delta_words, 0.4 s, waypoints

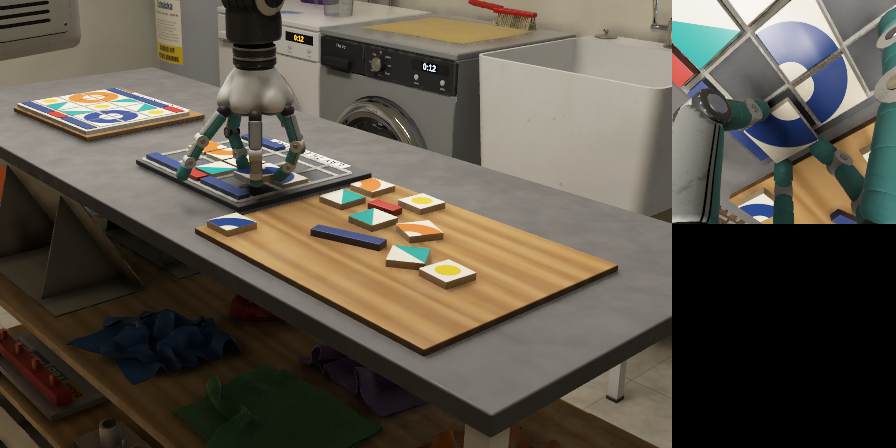R -109 390 1234, 0 100 1, 64 1 -77, 50, tips 0 -33 147, 102 -33 138, 19 26 147, -20 26 147, -102 -33 138. Base. Camera 436, 0 36 93, 100 -1 0

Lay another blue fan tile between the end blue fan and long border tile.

R right 1 down 14 tipaway 0 open 2t500499500i500500500m501501500r499501500l500500500
